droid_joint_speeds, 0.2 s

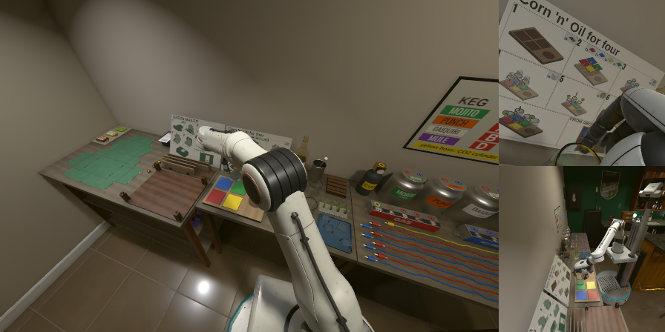R joints -46 40 75 -62 74 74, 638 410 187, 0 -2 -100, 86 -51 1, 45, tips 22 21 177, 21 110 178, 9 64 89, -14 61 79, -31 60 72. Torso joints 566. Base. Camera 22 179 816, 70 17 -69, 24 -97 0

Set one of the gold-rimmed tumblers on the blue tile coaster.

[-0.22, 0.39, -0.55, 0.05, -0.10, -0.29, 0.78, 0.000, 0.000, 0.000, 0.000, 0.000, 0.000, 0.000, 0.000, 0.000, 0.000, 0.000, 0.000, 0.000, 0.000, 0.000, 0.000, 0.000, 0.000, 0.00]
